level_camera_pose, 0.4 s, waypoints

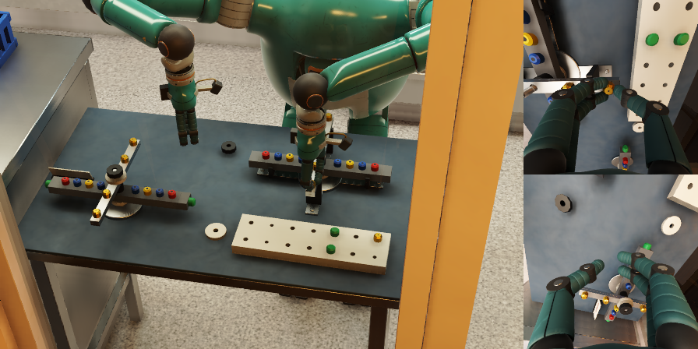R -203 1152 1437, 0 100 0, 15 0 -99, 18, tips 0 -18 145, 12 17 146, -12 18 147. L 60 1205 1332, 0 100 0, -28 0 -96, 6, tips 0 12 145, 12 -12 146, -12 -11 146. Base. Camera 1303, -2 66 75, 100 4 0
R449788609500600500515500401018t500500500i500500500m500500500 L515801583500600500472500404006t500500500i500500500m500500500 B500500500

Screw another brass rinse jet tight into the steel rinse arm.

Rt500501500 L515801583500600500410500456000t500485493i500512495m500511495
